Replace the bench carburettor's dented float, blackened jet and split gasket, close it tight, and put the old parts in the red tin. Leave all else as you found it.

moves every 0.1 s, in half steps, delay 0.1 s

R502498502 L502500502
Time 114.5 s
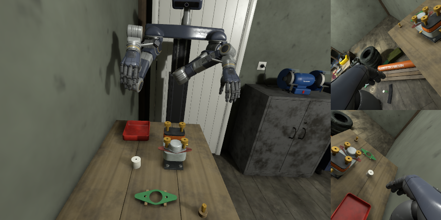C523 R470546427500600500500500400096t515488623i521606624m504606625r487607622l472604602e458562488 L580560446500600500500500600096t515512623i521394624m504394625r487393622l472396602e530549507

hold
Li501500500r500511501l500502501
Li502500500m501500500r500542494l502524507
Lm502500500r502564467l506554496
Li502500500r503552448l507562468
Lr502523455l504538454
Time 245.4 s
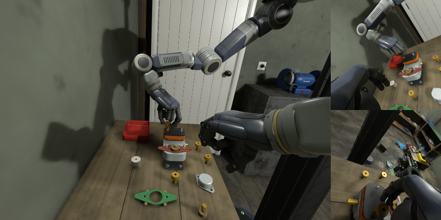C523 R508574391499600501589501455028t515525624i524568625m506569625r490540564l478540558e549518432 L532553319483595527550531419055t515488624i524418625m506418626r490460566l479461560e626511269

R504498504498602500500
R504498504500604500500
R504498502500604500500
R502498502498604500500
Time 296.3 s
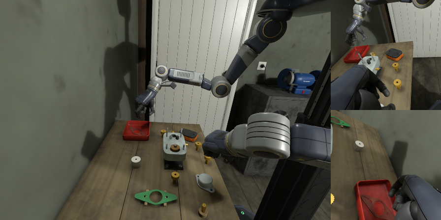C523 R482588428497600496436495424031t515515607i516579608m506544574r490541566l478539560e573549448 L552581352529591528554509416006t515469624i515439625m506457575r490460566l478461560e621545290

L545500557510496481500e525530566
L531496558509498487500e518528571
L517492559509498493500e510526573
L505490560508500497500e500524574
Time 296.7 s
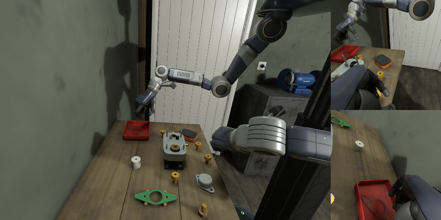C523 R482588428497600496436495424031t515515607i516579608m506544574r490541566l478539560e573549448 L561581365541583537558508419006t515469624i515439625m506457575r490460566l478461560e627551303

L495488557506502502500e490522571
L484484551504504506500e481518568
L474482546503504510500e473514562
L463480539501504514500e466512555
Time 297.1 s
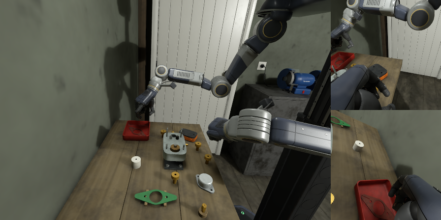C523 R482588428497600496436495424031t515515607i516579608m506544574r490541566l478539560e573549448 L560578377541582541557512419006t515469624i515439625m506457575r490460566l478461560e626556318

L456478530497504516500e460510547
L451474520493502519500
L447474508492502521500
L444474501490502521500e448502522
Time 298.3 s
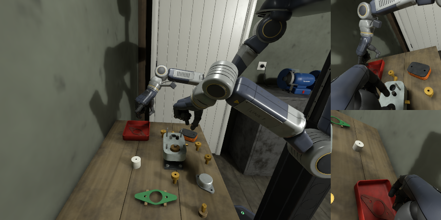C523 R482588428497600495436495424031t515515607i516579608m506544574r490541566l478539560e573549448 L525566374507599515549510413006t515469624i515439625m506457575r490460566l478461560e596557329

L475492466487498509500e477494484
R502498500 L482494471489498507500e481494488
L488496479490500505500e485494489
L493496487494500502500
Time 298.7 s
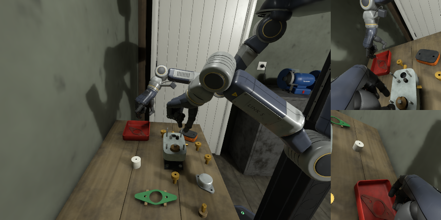C523 R482588428497600495436495424031t515515607i516579608m506544574r490541566l478539560e573549448 L519564366500600505550504413006t515469624i515439625m506457575r490460566l478461560e592556326

hold
L502500498
hold
hold
R523486506498496504500 L499516508498484500500
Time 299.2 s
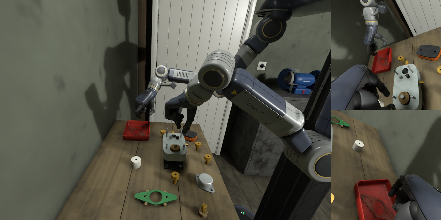C523 R482588428497600495436495424031t515515607i516579608m506544574r490541566l478539560e573549448 L518564364499600502550502413006t515469624i515439625m506457575r490460566l478461560e590555325

R547472516495494506500 L494534521498468500500
R574456526493492507500 L492548529500456502500
R593444533491488507500 L492554531500454502500
R603440536487486509500 L496550520500470502500
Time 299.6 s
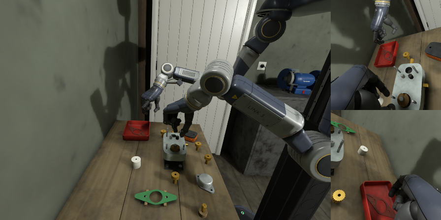C523 R490583431493599492439490421031t515515607i516579608m506544574r490541566l478539560e581552447 L516571368499600501567501425006t515469624i515439625m506457575r490460566l478461560e596557327

R605440536487488509500 L499538508500488502500
R605438534487488507500 L500520500
R601440534487486507500
R589452531488486505500 L502500498
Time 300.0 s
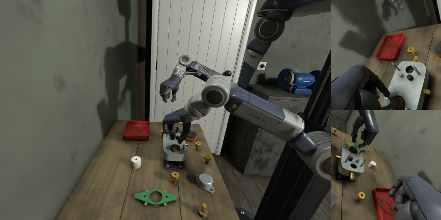C523 R513570439487597482447477418031t515515607i516579608m506544574r490541566l478539560e594556445 L515579371499600501576502435006t515469624i515439625m506457575r490460566l478461560e601557328

R572468524490490503500
R545494514494494500500
R523516506496496500500
R508516501
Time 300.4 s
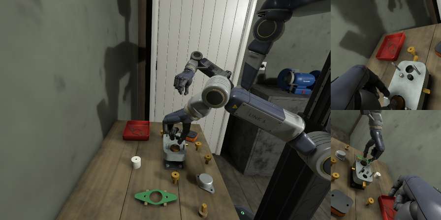C523 R528563444485595474454470416031t515515607i516579608m506544574r490541566l478539560e599557443 L515579371498600501576502435006t515469624i515439625m506457575r490460566l478461560e601558328

hold
hold
hold
hold
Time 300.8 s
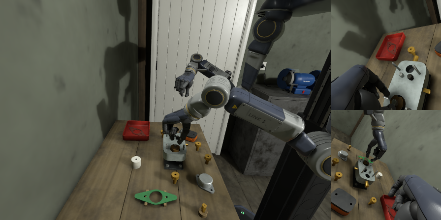C523 R528565444485595473455469416031t515515607i516579608m506544574r490541566l478539560e599557442 L515579371498600501576502435006t515469624i515439625m506457575r490460566l478461560e601558328

hold
hold
R502500498
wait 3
L502510500
L502520500500498500500
L502522500
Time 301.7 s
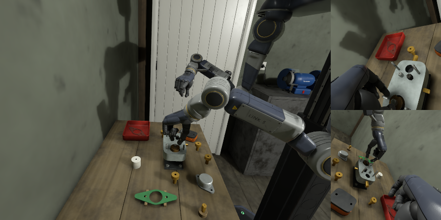C523 R528565444485595473455469416031t515515607i516579608m506544574r490541566l478539560e600557442 L515581371498600501576502436006t515469624i515439625m506457575r490460566l478461560e602558328

L502516500
L502508500
hold
L502500498
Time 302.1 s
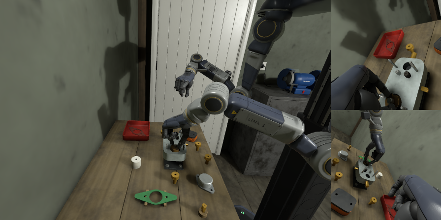C523 R528565444485595473455469416031t515515607i516579608m506544574r490541566l478539560e600557442 L515584371498600501577502436006t515469624i515439625m506457575r490460566l478461560e603558328

Lt500497500i500502500
Lt500496500i501503500
Lt500496500
Lt499496500i500503500
Lt500501500i500499500
Lt500499499i500502499m500500498r500500499l500500499
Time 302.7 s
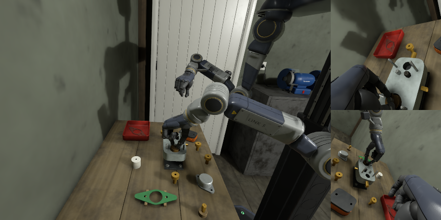C523 R528565444485595473455469416031t515515607i516579608m506544574r490541566l478539560e600557442 L515584371498600501577502436002t515466624i516441625m506457575r490460566l478461560e603558328

Lm500500497r500500498l501500498
Lt500497500i500503500
Lt500497500m500500498r500499498l500499498
hold
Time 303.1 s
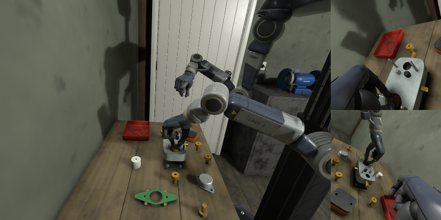C523 R528565444485595473455469416031t515515607i516579608m506544574r490541566l478539560e600557442 L515584371498600501577502436002t515466624i516441625m506456572r490460564l479461558e603558328

Lm500500499
Lr500500499
Rt501499504i499503505 Lm500500499
Rt502492512i499511513
Rt501483515i499520515
Rt498476511i501521509
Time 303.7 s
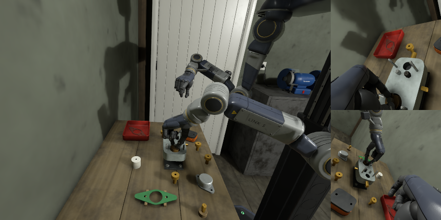C523 R528565444485595473455469416036t516513612i515584615m506544574r490541566l478539560e600557442 L515584371498600501577502436002t515465624i516442626m507456570r490459562l478460557e603558328

Rt499481505
Rt500491501i501506500
Rt500497499
hold
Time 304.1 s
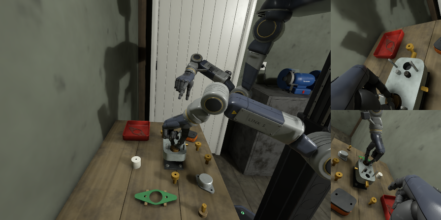C523 R528565444485595473455469416070t516489623i515605624m506544574r490541566l478539560e600557442 L515584371498600501577502436002t515465624i516442626m507456570r490459562l478460557e603558328

hold
hold
hold
R498500474502500500500t500513502i500493502 L502484500
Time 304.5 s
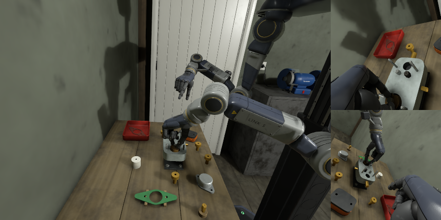C523 R528565444485595473455469416072t515488623i515606624m506544574r490541566l478539560e600557442 L515584371498600501577502436002t515465624i516442626m507456570r490459562l478460557e603558328

R491502445506500498500t500518502i500488502 L502470498
R487504413510502495500i500485501 L505458492502502500500
R483506391511502493500t500511500i500488500 L508452479502504502500
R480508379512502495500t500511500i500489500 L516458453504508506500
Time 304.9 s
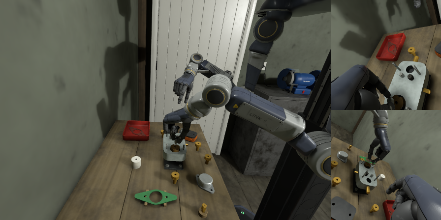C523 R526566431488597478454475415048t515504625i515592625m506544574r490541566l478539560e602558440 L515577370498600502576502435002t515465624i516441626m507456570r490459562l478460557e601558328

R478508375512502495500t500513500i500488500 L526470428509512509500
R478508373512502495500i500488500 L535472409511516509500
R478508373512502495500t500503500i500495500 L536470399511518511500t500497499i500503499
R478508375511502493500t500501500i500496500 L536470395513518511500
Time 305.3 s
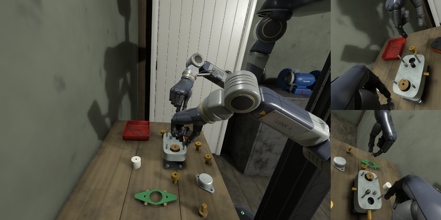C523 R521568404493599487452485414028t515517625i515578625m506544574r490541566l478539560e602558439 L521570354492599508569512429002t515465624i516441626m507456570r490459562l478460557e607558328

R478508377511502493500e433488510 L536470395513518509500
R478508383510502495500t500505499i500493499m500500498r500500498l501501498 L536470397513518509500
R480512397510502495500t500501500i500498500m500500501r500499500l501500500 L534472401513518509500
R488530429t500501500m500500501 L529480415511516507500
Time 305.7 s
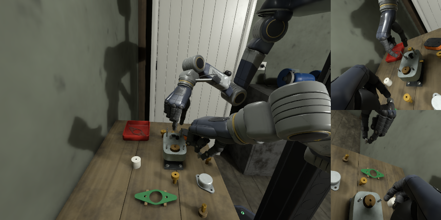C523 R517571378498600496451496413024t515519624i515573625m506544573r490541565l479539559e589556440 L528563331485597519558524422001t514465624i516442625m507456570r490459562l478460557e608558328

R495548462502502500500i500502500l500500501 L523492434508512505500
R499550486r500500501 L515510463506508502500
R500538500500500500500 L509520485502504500500
R500520504 L504516498
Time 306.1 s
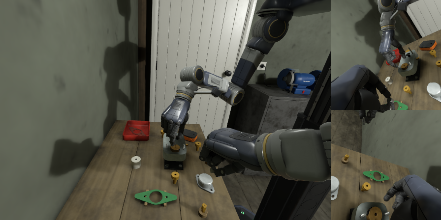C523 R515580370499600499450498414025t515519625i515574625m506544574r490540566l479539560e585554438 L532563319483595527550531419001t514465624i516442625m507456570r490459562l478460557e603557325

R500506504
hold
hold
hold
hold
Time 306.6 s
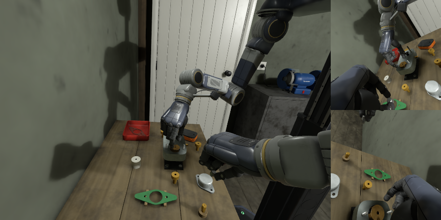C523 R515582370499600499450498413025t515519625i515575625m506544574r490540566l479539560e586555438 L532565319484595526550531419001t514465624i516442625m507456570r490459562l478460557e603557325

hold
R502498504
L502498502
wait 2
R502510502
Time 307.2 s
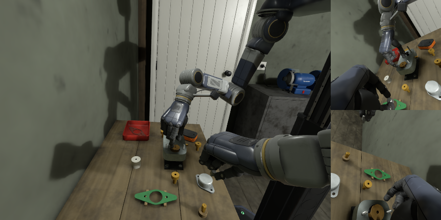C523 R515582371499600499450498413025t515519625i515575625m506544574r490540566l479539560e586555438 L532565319484595526550531419001t514465624i516442625m507456570r490459562l478460557e603557325

R502522502
R502524502
R502520502
R502510500
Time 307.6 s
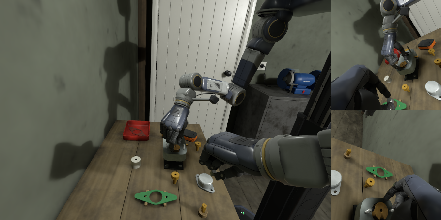C523 R515586371499600499450498413025t515519625i515575625m506544574r490540566l479539560e587555438 L532565319484595526550531419001t514465624i516442625m507456570r490459562l478460557e603557325

hold
hold
R502500502t500505500i500497501
Rt500506500
Ri500496500
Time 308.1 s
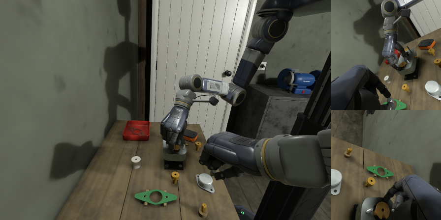C523 R515587371499600499450498413024t515519625i515574625m506544574r490540566l479539560e587555438 L532565319484595526550531419001t514465624i516442625m507456570r490459562l478460557e603557325

Rt500505500i500493500
Rt500504499i500495499m500500499r500500499l500500499
Rt500504499i500495499m500500497r500501498l500500498
Rt500505499i500495499r500500497l500500497
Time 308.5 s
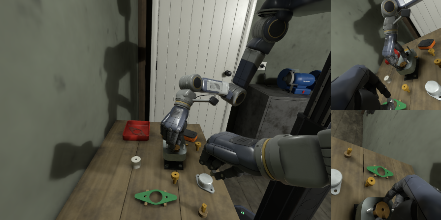C523 R515587371499600499450498413016t515524625i516569626m506544574r490540566l479539559e587555438 L532565319484595526550531419001t514465624i516442625m507456570r490459562l478460557e603557325

Ri500496499m500500497
Rm500500498r500501498
Rm500500498r500501498l501501499
hold
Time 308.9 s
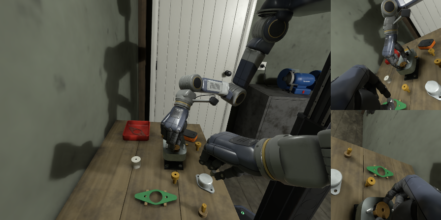C523 R515587371499600499450498413016t515525624i515568625m506544570r490541563l478539557e587555438 L532565319484595526550531419001t514465624i516442625m507456570r490459562l478460557e603557325

R502498500
R502482500
R502464502
R500442502
R500428502
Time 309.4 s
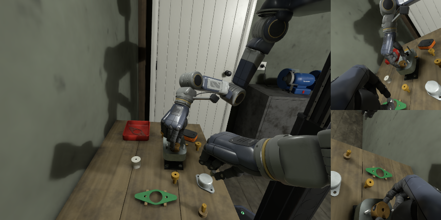C523 R515583371499600499450498413016t515525624i515568625m506544569r490541562l479540556e586555438 L532565319484595526550531419001t514465624i516442625m507456570r490459562l478460557e603557325

R497418506
R489422517500504500500
R473452534500508500500
R456488554500510500500
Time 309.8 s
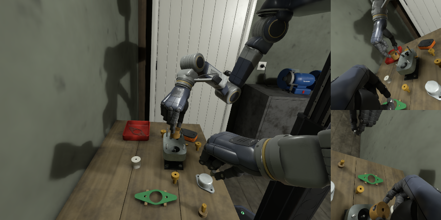C523 R514567372499600499449498414016t515525624i515568625m506544569r490541562l479540556e579552438 L532565319484595526550531419001t514465624i516442625m507456570r490459562l478460557e603557325

R442516571500514498500
R434532580502516498500
R431538584502516500500
R431540584500516502500
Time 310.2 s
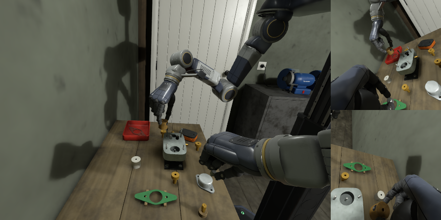C523 R501569386500600499441499420016t515525624i515568625m506544569r490541562l479540556e576551440 L532565319484595526550531419001t514465624i516442625m507456570r490459562l478460557e603557325

R431540584500518502500
R432538582502518500500
R432538582502516500500
R434536580500516502500
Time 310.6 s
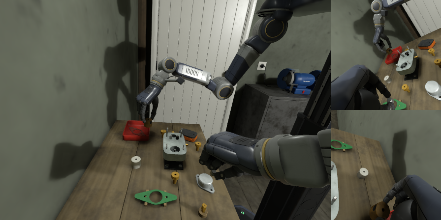C523 R486578404500600500431500428016t515525624i515568625m506544569r490541562l479540556e573549444 L532565319484595526550531419001t514465624i516442625m507456570r490459562l478460557e603557325

R447534565500514502500
R464534545502510500500
R482536524
R495532508500502502500
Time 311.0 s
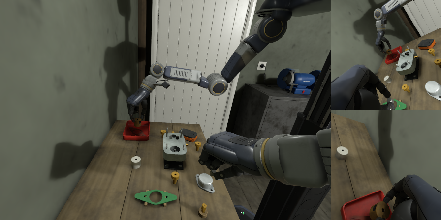C523 R473586418501600500424500435016t515525624i515568625m506544569r490541562l479540556e567545446 L532565319484595526550531419001t514465624i516442625m507456570r490459562l478460557e603557325

R502520500
hold
hold
hold
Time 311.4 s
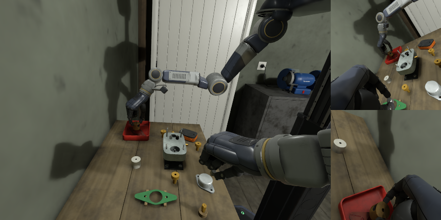C523 R472591419500600500423500436016t515525624i515568625m506544569r490541562l479540556e567545446 L532565319484595526550531419001t514465624i516442625m507456570r490459562l478460557e603557325

R502512500
R502526502
R504530502
R504524500t500503500i500497500
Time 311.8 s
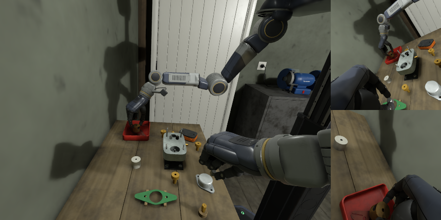C523 R472595419500600500423500436016t515525624i515568625m506544569r490541562l479540556e567546446 L532565319484595526550531419001t514465624i516442625m507456570r490459562l478460557e603557325

R502514500t500501500i500499500
Rt500499500i500501500
Rt500498500i500502500
R502496500t500496500i500503500
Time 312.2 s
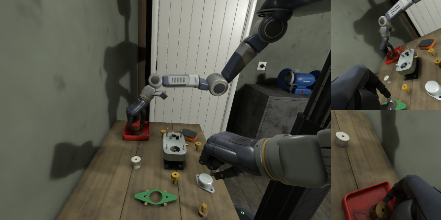C523 R473597419500600500423500436017t515524625i515569625m506544569r490541562l479540556e568546445 L532565319484595526550531419001t514465624i516442625m507456570r490459562l478460557e603557325

Rt500495500i500504500
Ri500504500m500500502r500500502l500500501
Rm500500503l500500502
Rm500500504
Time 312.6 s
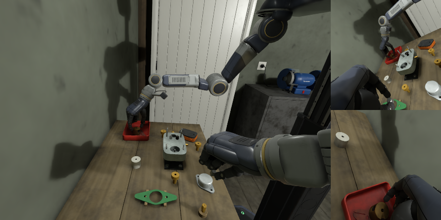C523 R473597419500600500423500436024t515519625i515574626m506544570r490541563l479540556e568546445 L532565319484595526550531419001t514465624i516442625m507456570r490459562l478460557e603557325

Rr500500502
Rm500500502l500499501
hold
Rr500499501l500499501
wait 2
R502476502
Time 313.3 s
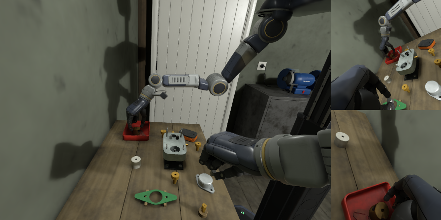C523 R473597419500600500423500436025t515519625i515575626m506543574r490540566l478539559e568546445 L532565319484595526550531419001t514465624i516442625m507456570r490459562l478460557e603557325

R502456498
R505456486
R507466467
R511480439
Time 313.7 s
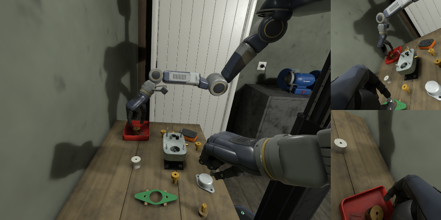C523 R473590418500600500423500436025t515519625i515575626m506543574r490540566l478539559e568546445 L532565319484595526550531419001t514465624i516442625m507456570r490459562l478460557e603557325

R515490412
R516496396e494500476
R517496390
R519496388
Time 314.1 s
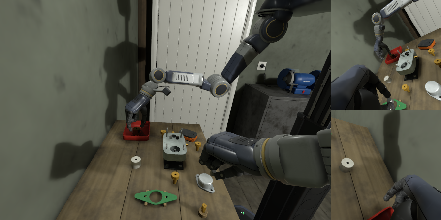C523 R475588401500600500423500436025t515519625i515575626m506543574r490540566l478539559e567546441 L532565319484595526550531419001t514465624i516442625m507456570r490459562l478460557e603558325

R519494388
R516494396
R515498411
R511510437
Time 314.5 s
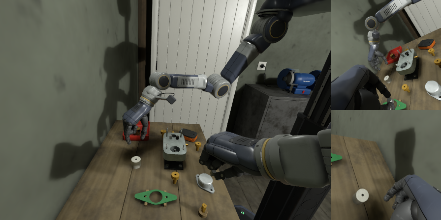C523 R479587377500600501423500436025t515519625i515575626m506543574r490540566l478539559e564545433 L532565319484595526550531419001t514465624i516442625m507456570r490459562l478460557e603558325

R507524465
R505530488
R504528498
R502516502
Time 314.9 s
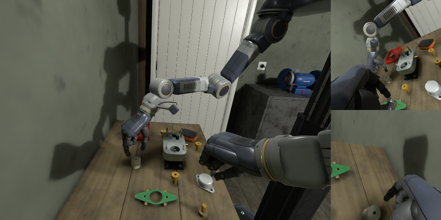C523 R480591367500600501423500436025t515519625i515575626m506543574r490540566l478539559e563543428 L532565319484595526550531419001t514465624i516442625m507456570r490459562l478460557e603558325

hold
hold
R504510502
R504524502
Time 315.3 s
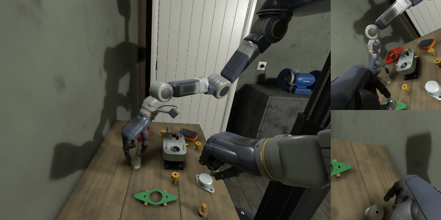C523 R480594367500600500423500436025t515519625i515575626m506543574r490540566l478539559e564544428 L532565319484595526550531419001t514465624i516442625m507456570r490459562l478460557e603558325

R504528502
R502522502
R502512502
hold
